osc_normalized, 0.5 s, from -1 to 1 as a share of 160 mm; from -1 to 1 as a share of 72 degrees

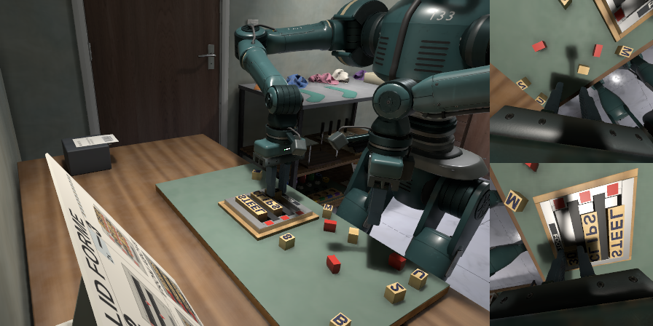R 425 -53 60, 0 0 -100, 100 4 0, 23. L 374 176 104, 0 0 -100, -77 -64 0, 32. Base. Camera 868 521 423, -48 -79 -39, -86 51 4

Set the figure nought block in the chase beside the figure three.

[-0.002, 0.002, -0.026, 0.000, 0.000, 0.000, 0.75, 0.000, 0.000, 0.000, 0.000, 0.000, 0.000, 0.42, 0.000, 0.000, 0.000]
